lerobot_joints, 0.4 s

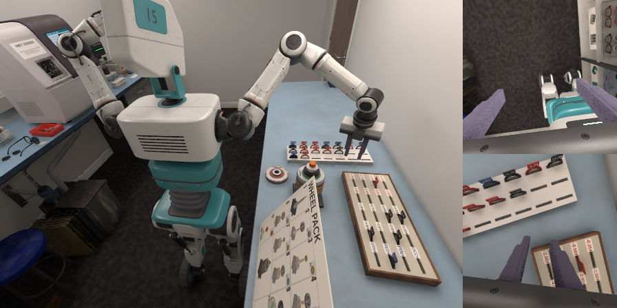R joints 138 28 94 101 61 60 83, 174 -667 114, 17 -8 -98, -42 -91 0, 36. L joints 161 28 -118 84 149 -109 50, 335 163 433, 0 0 -100, 0 -100 0, 128. Torso joints 390. Base. Camera -566 -377 700, 75 22 -62, 20 -97 -11
{"right_j1.pos": 137.7, "right_j2.pos": 27.6, "right_j3.pos": 94.1, "right_j4.pos": 101.4, "right_j5.pos": 61.4, "right_j6.pos": 60.1, "right_j7.pos": 82.6, "right_grip.pos": 28, "left_j1.pos": 161.5, "left_j2.pos": 27.9, "left_j3.pos": -118.4, "left_j4.pos": 84.3, "left_j5.pos": 148.8, "left_j6.pos": -108.7, "left_j7.pos": 50.2, "left_grip.pos": 100, "t1.pos": 390.3, "forward.pos": 0.0, "left.pos": 0.0, "turn_left.pos": 0.0}

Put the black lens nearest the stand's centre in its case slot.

{"right_j1.pos": 135.2, "right_j2.pos": 24.0, "right_j3.pos": 104.1, "right_j4.pos": 94.9, "right_j5.pos": 58.1, "right_j6.pos": 61.4, "right_j7.pos": 78.0, "right_grip.pos": 28, "left_j1.pos": 161.5, "left_j2.pos": 27.9, "left_j3.pos": -118.4, "left_j4.pos": 84.3, "left_j5.pos": 148.9, "left_j6.pos": -108.7, "left_j7.pos": 50.2, "left_grip.pos": 100, "t1.pos": 390.4, "forward.pos": -0.1, "left.pos": 0.0, "turn_left.pos": 0.0}
